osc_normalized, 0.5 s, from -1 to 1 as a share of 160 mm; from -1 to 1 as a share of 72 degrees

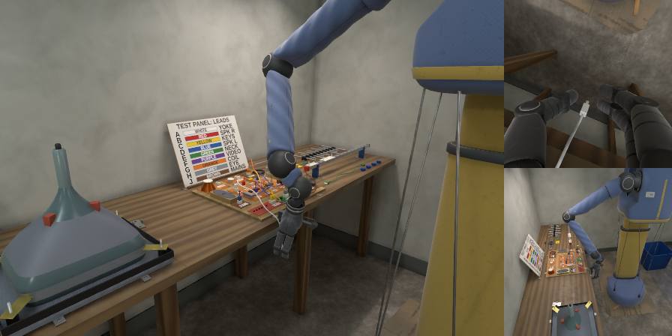R 242 -505 629, -6 -27 -96, 89 43 -18, 34, tips 0 -29 176, 15 28 178, -15 28 178. Base. Camera 953 210 1232, -59 -75 -29, -79 61 0

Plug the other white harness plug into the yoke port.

[-0.006, 0.077, 0.198, 0.000, 0.000, 0.000, 0.55, 0.000, 0.000, 0.000, 0.000, 0.000, 0.000, 0.000, 0.000, 0.000, 0.000, 0.000, 0.000]
